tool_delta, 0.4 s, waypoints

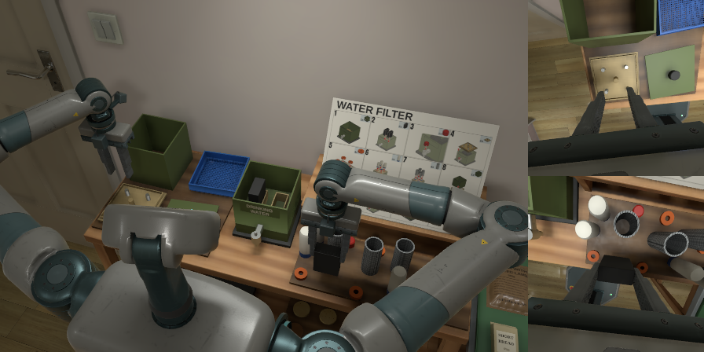R 114 1043 732, 0 100 0, 95 0 -31, 64. L -441 997 991, 0 100 0, 96 0 -29, 45. Base. Camera 1175, -3 72 69, 100 4 0

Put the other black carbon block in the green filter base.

R545444400500500553490 L500500500 B500499500
